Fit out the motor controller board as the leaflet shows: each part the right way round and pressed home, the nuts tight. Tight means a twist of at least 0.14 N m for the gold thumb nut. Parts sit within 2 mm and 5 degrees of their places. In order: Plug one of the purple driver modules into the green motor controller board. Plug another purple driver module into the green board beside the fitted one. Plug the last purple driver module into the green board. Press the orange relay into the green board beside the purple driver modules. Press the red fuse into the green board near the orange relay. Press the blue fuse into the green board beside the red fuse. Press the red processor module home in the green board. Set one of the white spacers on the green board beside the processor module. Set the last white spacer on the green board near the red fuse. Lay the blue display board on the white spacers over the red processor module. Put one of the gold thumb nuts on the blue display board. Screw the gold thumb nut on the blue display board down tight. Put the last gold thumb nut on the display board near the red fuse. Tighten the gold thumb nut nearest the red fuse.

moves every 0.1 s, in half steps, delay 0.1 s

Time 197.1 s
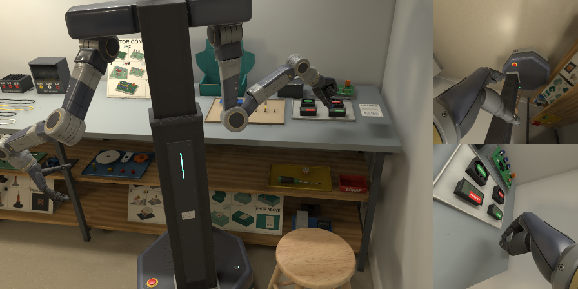C531 R598669592543586473554499584000t515537624i516554625m507544568r490541560l479540555e504662557 L345708534582538542513415551096t515512623i521394624m504394625r487393622l472396602e375635501

B503494517
B505488530
B506485538
B505487531
B503494515
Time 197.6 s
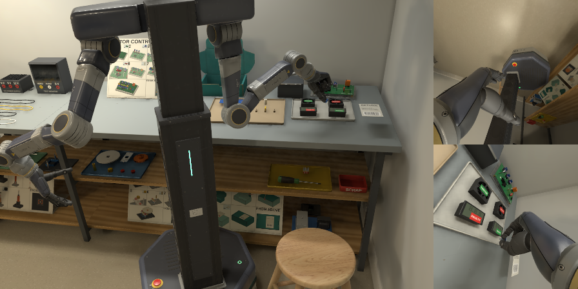C531 R597669608546586477546499589000t515537624i516554625m507544568r490541560l479540555e506662564 L351708527578538550508415552096t515512623i521394624m504394625r487393622l472396602e384635497

hold
hold
hold
hold
hold
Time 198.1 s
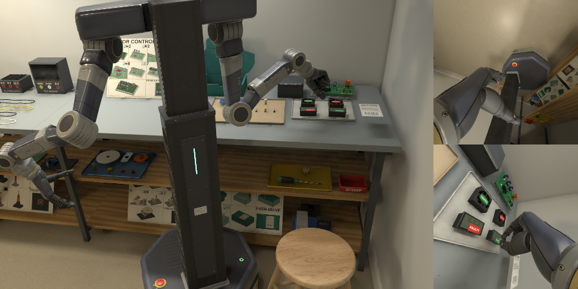C531 R597669613546586478544499590000t515537624i516554625m507544568r490541560l479540555e507662567 L353708525577538552507415552096t515512623i521394624m504394625r487393622l472396602e386635496

hold
Re509492477
Re518484453
Re523476444
Re524472442
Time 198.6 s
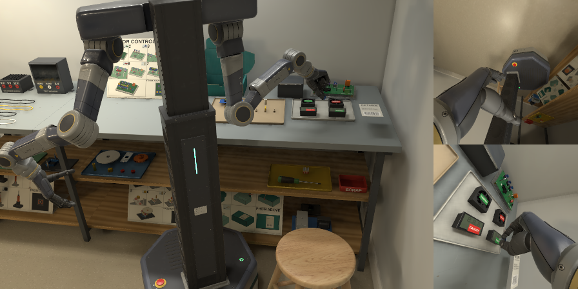C531 R597669613546586478544500590000t515537624i516554625m507544568r490541560l479540555e509660562 L353707525577538552507415552096t515512623i521394624m504394625r487393622l472396602e386635496

Re526468441
Re528464443
Re520472461
hold
hold
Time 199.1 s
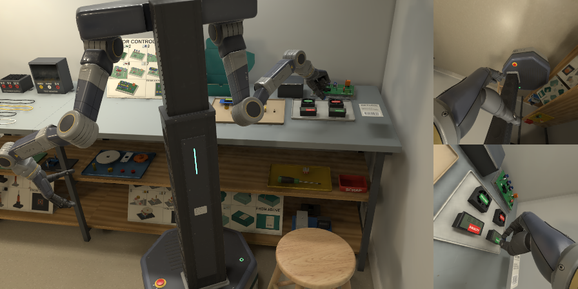C531 R597669613546586478544499590000t515537624i516554625m507544568r490541560l479540555e516652547 L353707525577538552507415552096t515512623i521394624m504394625r487393622l472396602e386635496

R493500506500498498500
R482500512497498497500
R465500520496498493500
R449500528494496489500
R432502537493494485500
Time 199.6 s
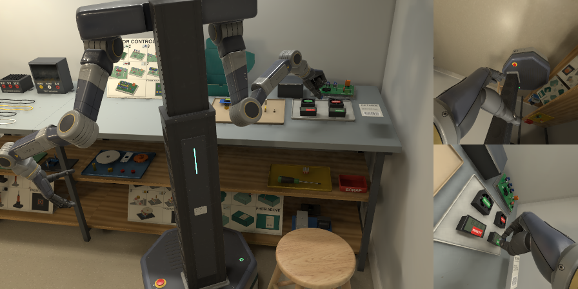C531 R593670615549584477543499590000t515537624i516554625m507544568r490541560l479540555e512653548 L353707525577538552507415552096t515512623i521394624m504394625r487393622l472396602e386635496

R421504542492492481500
R414506539494490483500t501503499e474480465
R412510536499488484500t501504499i501497499r500500499l500500499e486472454
R410516530503488487500i501496499m500501499e488468454
R411518525506488489500t501505499i501495498m500501498r500501498l500501498e489466457
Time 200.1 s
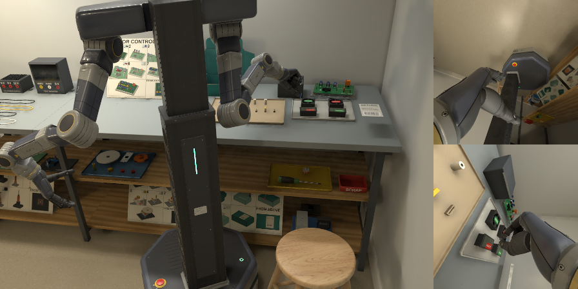C531 R572670625564574478535497594000t515537624i516554625m507544568r490541560l479540555e503651543 L353708525577538552507415552096t515512623i521394624m504394625r487393622l472396602e386635496

R419516522506488490500
R430516519507490492500m500500498r500501498
R446514514505492495500
R459512509503494495500
R473508506502496498500t500504499i500497499
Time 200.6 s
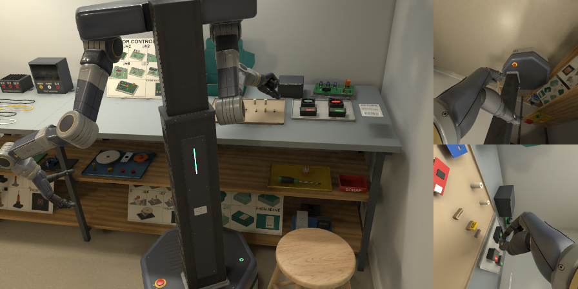C531 R551674631572568489525489596000t515537624i517554625m507544565r490542558l478541553e501644534 L353708525577538552507415552096t515512623i521394624m504394625r487393622l472396602e386635496

R485506505502498500500t500502499i500498500m500500501r500500501
R495504503r500499502l500499501
R498502500m500500502
Rl500499502
hold
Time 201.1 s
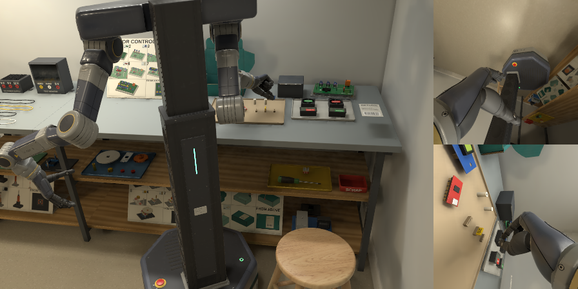C531 R547675632573567491523487596000t515537624i516554625m507544566r490542559l478540553e501643533 L353707525577538552507415552096t515512623i521394624m504394625r487393622l472396602e386635496

Rm500499501r500500501
R502500502
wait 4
R502502502
hold
hold
hold
R500504502
R500508502500498498500
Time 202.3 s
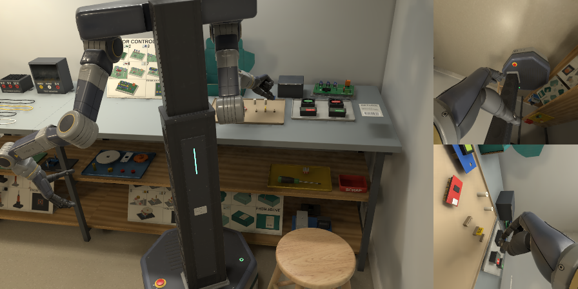C531 R547675632573568491523487596000t515537624i516554625m507543568r490541560l478540555e501643533 L353707525577538552507415552096t515512623i521394624m504394625r487393622l472396602e386635496

R502514502499498496500
R502522502499498496500
R500528502499498496500
R501530504499498494500
R501528504499498494500
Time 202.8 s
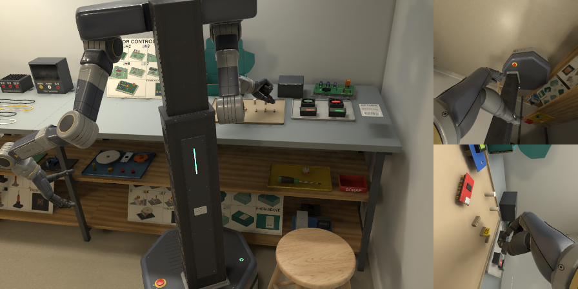C531 R547681632576565492521487597000t515537624i516554625m507543568r490541560l478540555e501643533 L353707525577538552507415552096t515512623i521394624m504394625r487393622l472396602e386635496

R500526502499498496500
R502520502499498496500
R502516502
R500512502500498498500
hold
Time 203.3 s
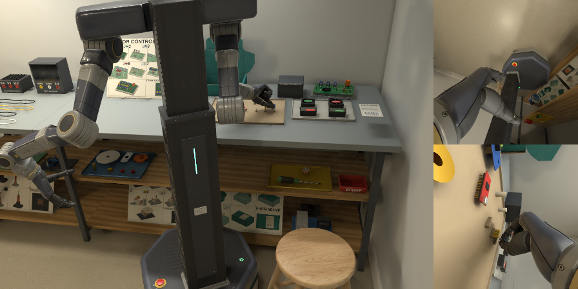C531 R547686633578562493519487597000t515537624i516554625m507543568r490541560l478540555e501644534 L353707525577538552507415552096t515512623i521394624m504394625r487393622l472396602e386635496

R502502502
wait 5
R500502500
hold
hold
hold
R502500500
hold
R502502500
hold
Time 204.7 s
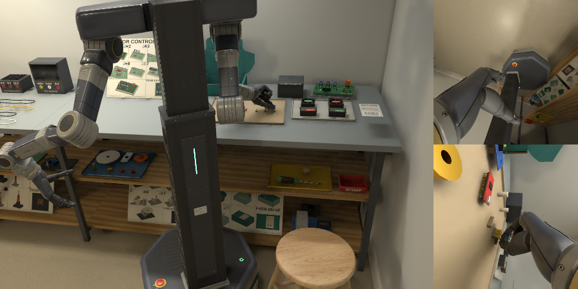C531 R548687633579561493518487597000t515537624i516554625m507543568r490541560l478540555e501643534 L353707525577538552507415552096t515512623i521394624m504394625r487393622l472396602e386635496

R502504502
hold
R500504502
R500504500
R500506500
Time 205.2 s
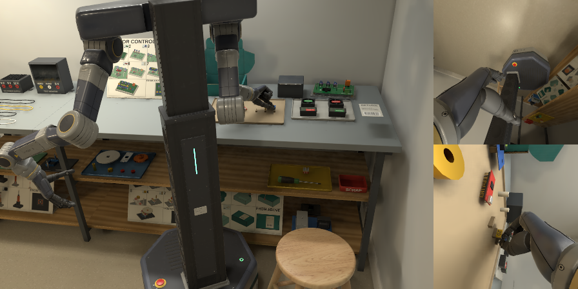C531 R548687633579561493518487597000t515537624i516554625m507543568r490541560l478540555e501644534 L353707525577538552507415552096t515512623i521394624m504394625r487393622l472396602e386635496

R502506500
R502504502
R502504502
hold
hold
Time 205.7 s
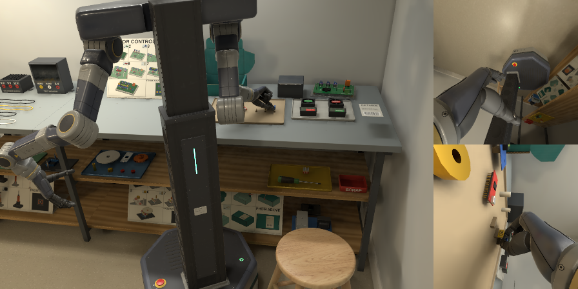C531 R548688633579561493518487597000t514537624i516554625m507543568r490541560l478540555e501644534 L353708525577538552507415552096t515512623i521394624m504394625r487393622l472396602e386635496

hold
R502500500
R502498500
R500498502500502502500
R500498502501504504500
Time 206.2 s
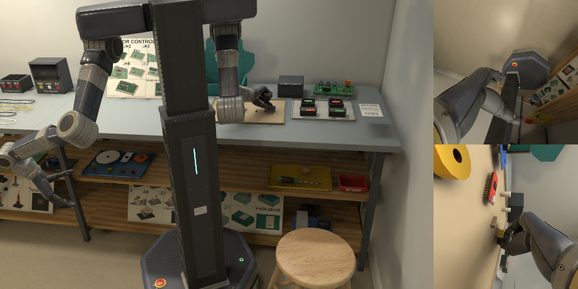C531 R548688632579561493518487597000t515537624i516554625m507543568r490541560l478540555e501643534 L353708525577538552507415552096t515512623i521394624m504394625r487393622l472396602e386635496

R500498502499506504500
R500500502499506504500
hold
hold
hold
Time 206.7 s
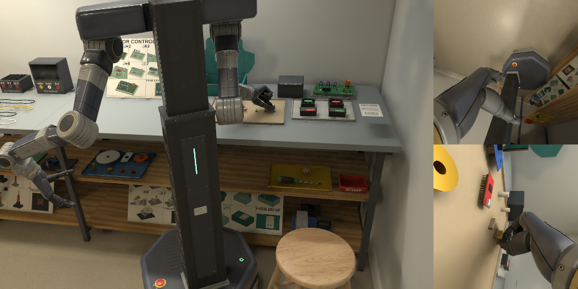C531 R547688633576564490523488597000t515537624i516554625m507543568r490541560l478540555e500645535 L353707525577538552507415552096t515512623i521394624m504394625r487393622l472396602e386635496

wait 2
R502500502500498500500
R502500500500496500500
R500502500500496500500
hold
R502504502
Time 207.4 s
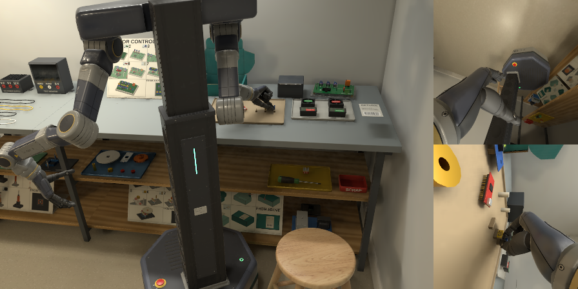C531 R547688633577564492521488597000t515537624i516554625m507543568r490541560l478540555e500644535 L353707525577538552507415552096t515512623i521394624m504394625r487393622l472396602e386635496

hold
hold
hold
hold
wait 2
R500502500
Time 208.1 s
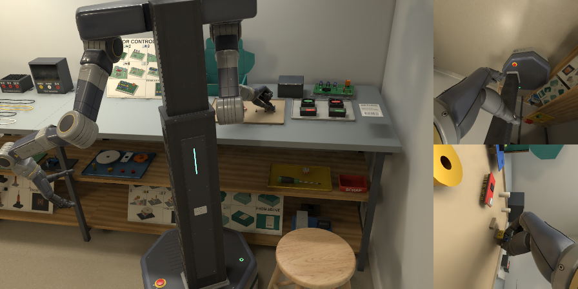C531 R547688633577564492520488597000t515537624i516554625m507543568r490541560l478540555e500644535 L353707525577538552507415552096t515512623i521394624m504394625r487393622l472396602e386635496

hold
hold
R502502500
hold
hold
R500502502
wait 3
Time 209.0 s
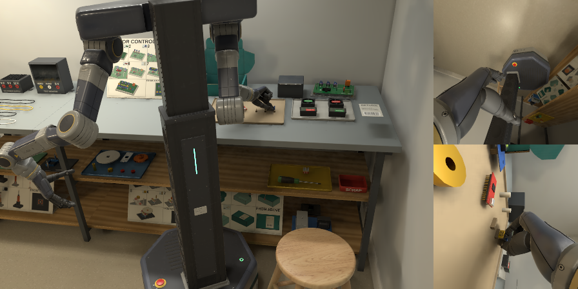C531 R547689633577564492520488597000t515537624i516554625m507543568r490541560l478540555e500644535 L353707525577538552507415552096t515512623i521394624m504394625r487393622l472396602e386635496

Rt500501500i500500499m500500501
Rt500497500i499504500m500500502r500500502l501500502
Rt500493500i499509500m500499504r499500503l501499503
Rt500491501i499511501m500499504r499501503l501498503
Rr500500502l500499502
Rm500500502r500500502l500500502
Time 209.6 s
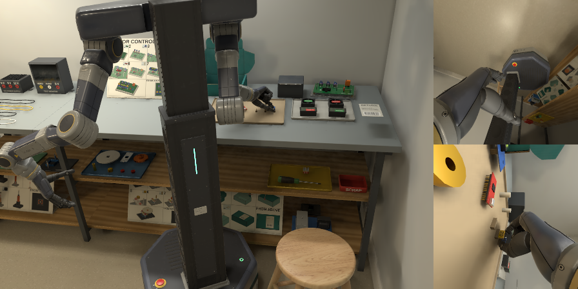C531 R547689633577564492520488597006t515531624i516561625m507543572r490542563l479539558e500644535 L353707525577538552507415552096t515512623i521394624m504394625r487393622l472396602e386635496

Rt500499500m499501502
Rr500499501
Rr500499501
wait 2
R500500500
R498498500
R496492501
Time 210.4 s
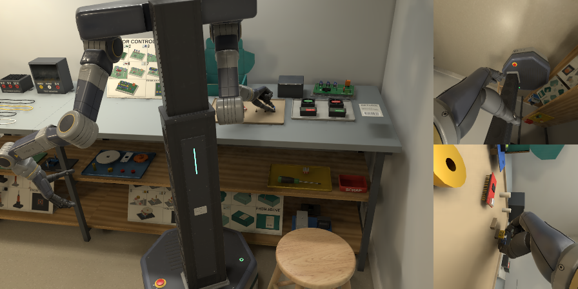C531 R547689633577564492520488597011t515528624i515566626m506543574r490541566l479539560e500644535 L353707525577538552507415552096t515512623i521394624m504394625r487393622l472396602e386635496

R498486502
R500482502
R502484502500502502500
R502490502503506505500
R504494501508514509500
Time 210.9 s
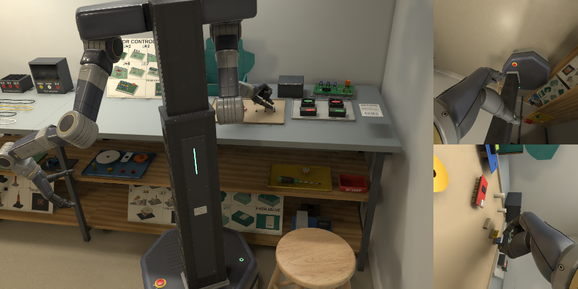C531 R547685633576565491522488597011t515528624i515566626m506543574r490541566l479539560e500644534 L353707525577538552507415552096t515512623i521394624m504394625r487393622l472396602e386635496

R506494501511522514500
R507492503516530517500e493520522
R509488502523536520500e496522528
R510488500527540521500e494524530
R510488500527544521500e488524531
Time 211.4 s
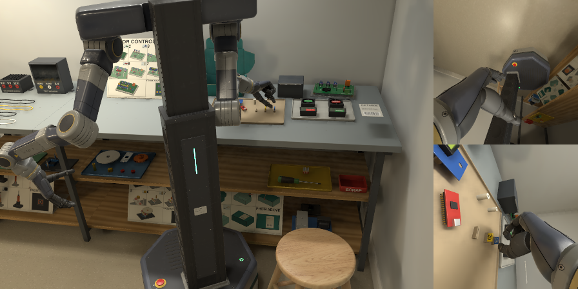C531 R548683632562577484549478585011t515528624i515566626m506543574r490541566l479539560e498648539 L353708525577538552507415552096t515512623i521394624m504394625r487393622l472396602e386635496

R510492500525544523500e492526539
R510496500522544526500e492530547
R510498500518544527500
R510498500519544529500
R510502498520544526500
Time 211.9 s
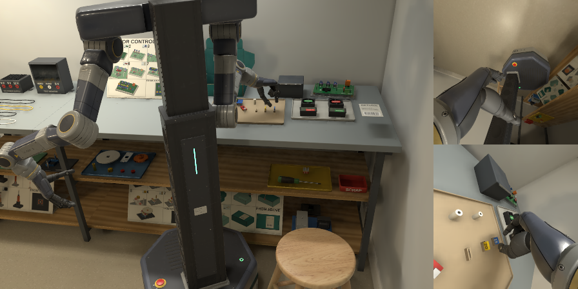C531 R549682632534592483584479551011t515528624i515566626m506543574r490541566l479539560e495656550 L353707525577538552507415552096t515512623i521394624m504394625r487393622l472396602e386635496

R509502496524544524500
R509502496525544523500
R507502496527544521500
R507502496526540515500
R507502496523536511500
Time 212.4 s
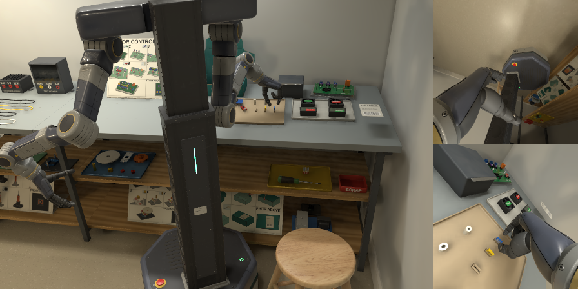C531 R550683632508600498599492508011t515528624i515566626m506543574r490541566l479539560e492660561 L353707525577538552507415552096t515512623i521394624m504394625r487393622l472396602e386635496

R505502495521530510500
R503502497518522506500
R502502498511516504500
R502502500507512503500
R502500500504506501500
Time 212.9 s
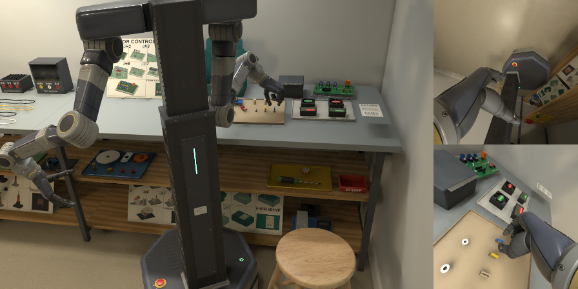C531 R550683631502599513599500484011t515528624i515566626m506543574r490541566l479539560e491661563 L353707525577538552507415552096t515512623i521394624m504394625r487393622l472396602e386635496

hold
hold
hold
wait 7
Re517498492
Re528498488
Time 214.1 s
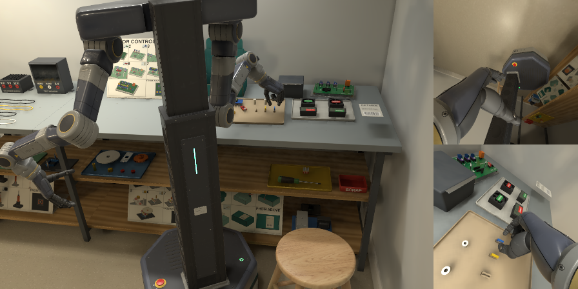C531 R551683631503599514598500483011t515528624i515566626m506543574r490541566l479539560e491660563 L353707525577538552507415552096t515512623i521394624m504394625r487393622l472396602e386635496

Re528498488
Re528498488
Re528496490
Re530496489
Re532496489
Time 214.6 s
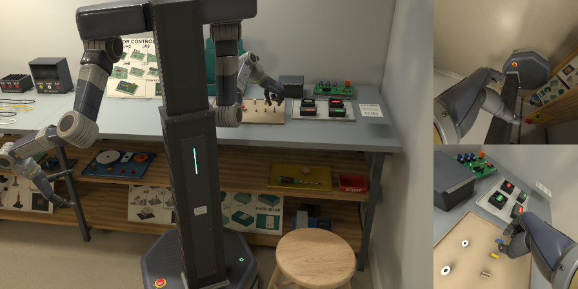C531 R550683631502599514599500483011t515528624i515566626m506543574r490541566l479539560e498660559 L353707525577538552507415552096t515512623i521394624m504394625r487393622l472396602e386635496

Re534494488
Re536492488
Re541490489
R500502500e543490489
Re547488490
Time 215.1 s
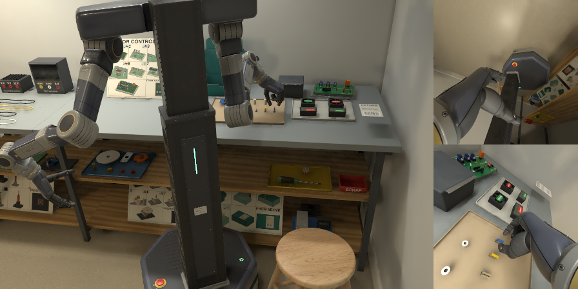C531 R551683631503599514599500483011t515528624i515566626m506543574r490541566l479539560e508658556 L353707525577538552507415552096t515512623i521394624m504394625r487393622l472396602e386635496

Re549486491
Re551482491
Re548482494
hold
hold
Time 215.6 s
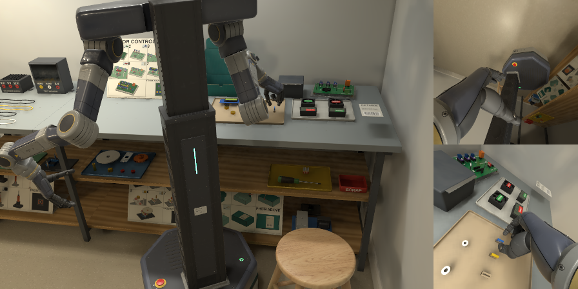C531 R551683631503599514599500483011t515528624i515566626m506543574r490541566l479539560e521654553 L353707525577538552507415552096t515512623i521394624m504394625r487393622l472396602e386635496

hold
R502504502506498499500t500503500i500496500
R504510499514498499500t500505499i500494499m500500499l500500499
R503514497514498499500t500503500i500496500m501500500l501500500
R500514498512496499500t500502499i500496499
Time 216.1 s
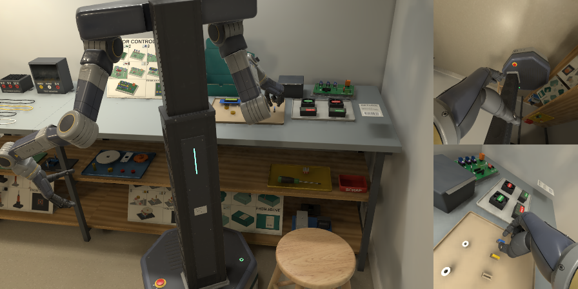C531 R551684631503598520599500484006t515532624i516561625m506543574r490541566l478539559e523651550 L353707525577538552507415552096t515512623i521394624m504394625r487393622l472396602e386635496

R500516498t501505499i501494498m500500498r500500498l500501498
R500516500t501500500i500498500m499500500r500500501l500501500e507492492
R500512502t500503499i500496499m500500499r500500499l500500499e506496499
Rt500503499i500497499m500500497r500500497l500500498e502498502
R502502500t500499500i500501500m500500501r500500501l500500501
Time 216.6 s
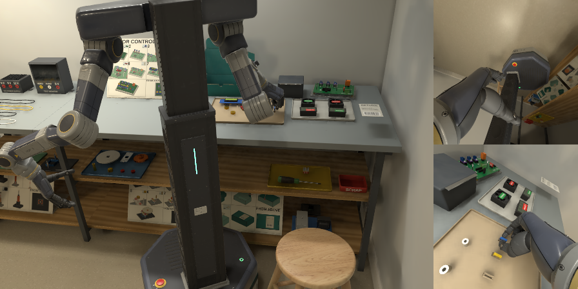C531 R551688631503597524599501485000t516535623i516556624m506543573r490541565l479539558e524648545 L353707525577538552507415552096t515512623i521394624m504394625r487393622l472396602e386635496

Rt500502500i500499500m500500499r501500500l501500500
Rt500503500i500498500m500500497r500501498l501501498
Rm500500497r500500497l501500497
Rt500505499i501495499m500500497r499500497
Rt501510497i502490496m500500497r500500497l500500498
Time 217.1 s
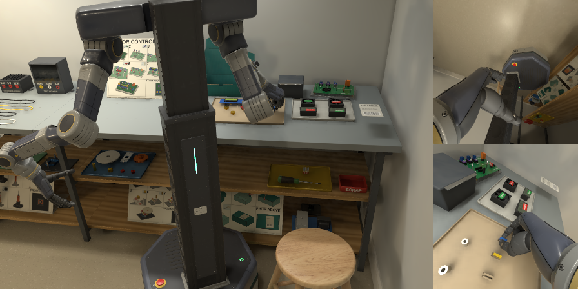C531 R551688631503597524599501485000t516537623i516555624m506544570r490541562l479540556e524648545 L353707525577538552507415552096t515512623i521394624m504394625r487393622l472396602e386635496

Rt501513495i502487494l500500498
Rt501513495m500500497r500501497l500501498
Rt501514495i502487495m500500497r500501497l500501498
R500496502m500500497l500501498
R500492502r500501498l500501498
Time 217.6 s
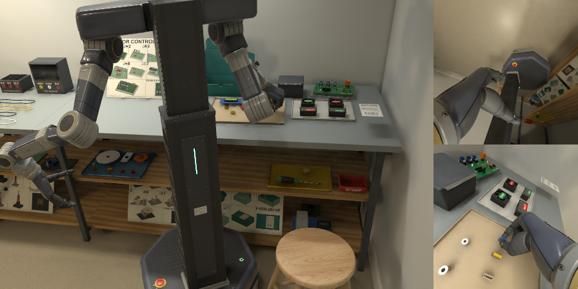C531 R551688631503597524599501485000t516538623i517553624m506544565r490542558l479541553e524648545 L353707525577538552507415552096t515512623i521394624m504394625r487393622l472396602e386635496

R500488500t502514495i503486494m500501498
R500484500
R500484500r499501499
R500486500
R502490500
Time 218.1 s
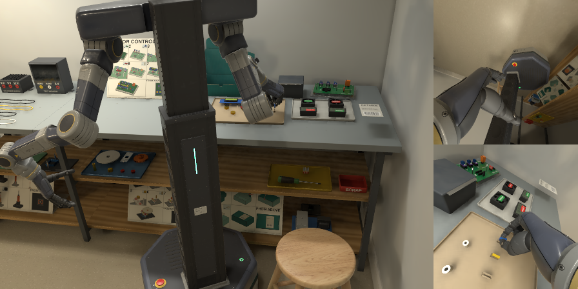C531 R551684631503597524599501485000t516539623i519554624m506545563r490543556l478541551e524648545 L353707525577538552507415552096t515512623i521394624m504394625r487393622l472396602e386635496

hold
R500500502
R500500502
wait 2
R500488500
R502474502t503511496i500488495
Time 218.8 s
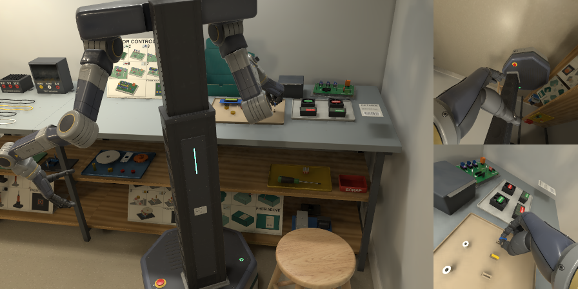C531 R551683631503597524599501485000t516539623i519554624m506545563r490543556l478541551e524649546 L353707525577538552507415552096t515512623i521394624m504394625r487393622l472396602e386635496

R518456506t503510497e497516523
R534446513500502500500t503509497i500490496
R549456520500504500500e473542563
R562474523500508498500i501491497
R569484524500510498500t502509497e487532574
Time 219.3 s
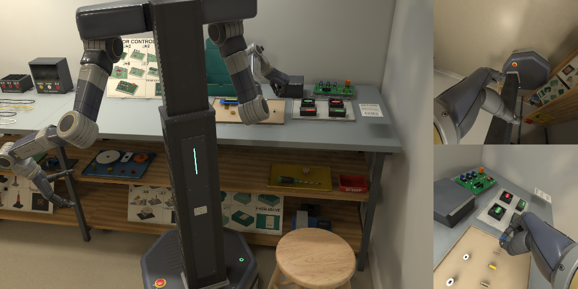C531 R558672634503597524599501484000t516538623i517554624m506545563r490543556l478541551e520655555 L353707525577538552507415552096t515512623i521394624m504394625r487393622l472396602e386635496

R575490525498510500500i501491497e540506553
R584496529500510500500e579484532
R595498533502510498500e588474528
R607498538500512498500e587466534
R614498543500512498500e587458541
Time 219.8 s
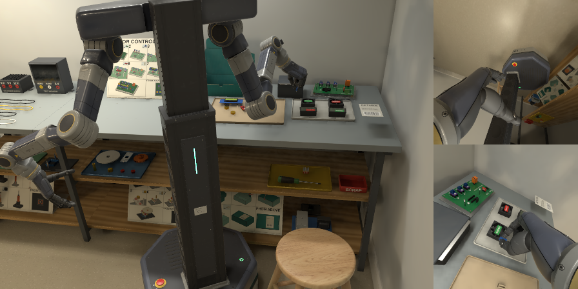C531 R579670641505597523597501475000t516538623i517554625m506545563r490543556l478541551e532656569 L353708525577538552507415552096t515512623i521394624m504394625r487393622l472396602e386635496

R618498544501514496500
R620498542501514496500
R620498542501512496500t501508498
R617498540499514496500
R617500540499514494500
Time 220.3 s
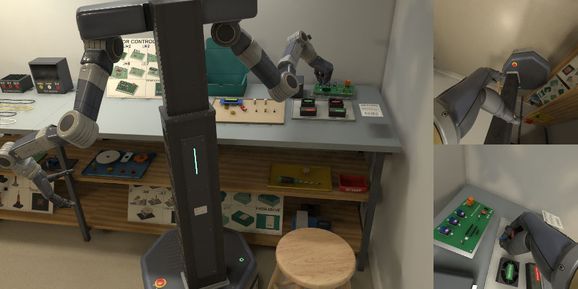C531 R611670653508597521593500464000t516538623i517554625m506545563r490543556l478541551e553643582 L353707525577538552507415552096t515512623i521394624m504394625r487393622l472396602e386635496

R613504539499514494500t502509497
R601512533499514496500
R584520527501510496500
R557530516
R532534507501502496500
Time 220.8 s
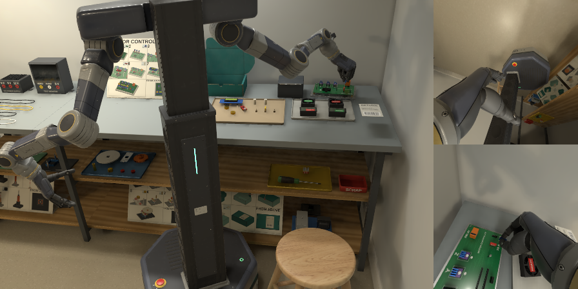C531 R639673663511598519588499453000t516538624i517554625m506545563r490543556l478541551e563628601 L353707525577538552507415552096t515512623i521394624m504394625r487393622l472396602e386635496

R516528501
R506518499
R502508498
hold
hold
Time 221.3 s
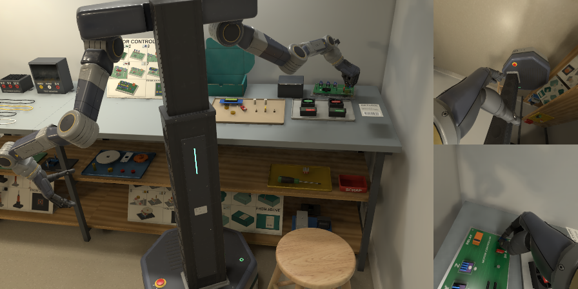C531 R643680664513597519588497452000t516538624i517554625m506545563r490543556l478541551e563626606 L353707525577538552507415552096t515512623i521394624m504394625r487393622l472396602e386635496

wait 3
R498496498
hold
hold
R500498498
hold
hold
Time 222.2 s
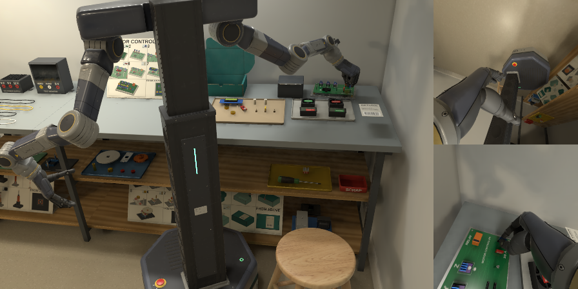C531 R643680664513597519588497452000t516538624i517554625m506545563r490543556l478541551e563626605 L353707525577538552507415552096t515512623i521394624m504394625r487393622l472396602e386635496

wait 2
Rt500509497i501490496
hold
R500498498499488496500
R502500498498470492500
R501502496499472494500
R500502498502486498500
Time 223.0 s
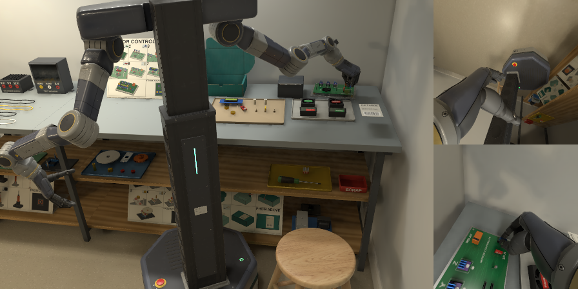C531 R643680664514597519592494462000t516538624i516554625m506545563r490543556l478541551e563628601 L353707526577538552507415552096t515512623i521394624m504394625r487393622l472396602e386635496

R498504500
R498506500
hold
R500502498
Re495506505
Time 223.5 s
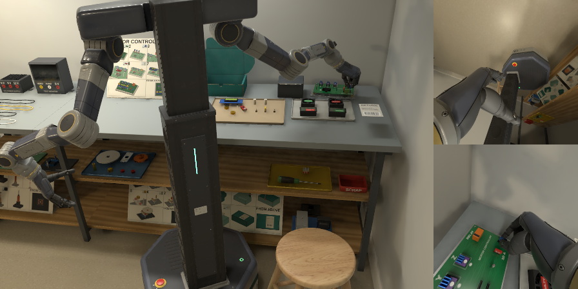C531 R643681664514597521594494468000t516538624i516554625m506545563r490543556l478541551e563630599 L353707525577538552507415552096t515512623i521394624m504394625r487393622l472396602e386635496

hold
hold
hold
R500500500502502500500
R500500500504504499500
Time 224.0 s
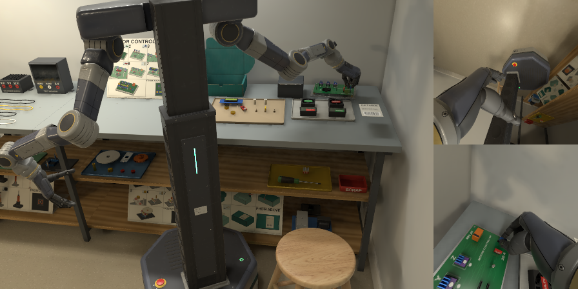C531 R643681663514597521594494468000t516538624i516554625m506545563r490543556l478541551e562630599 L353707525577538552507415552096t515512623i521394624m504394625r487393622l472396602e386635496

R500502498
R500502498
R500504498
R500504500
R500506500
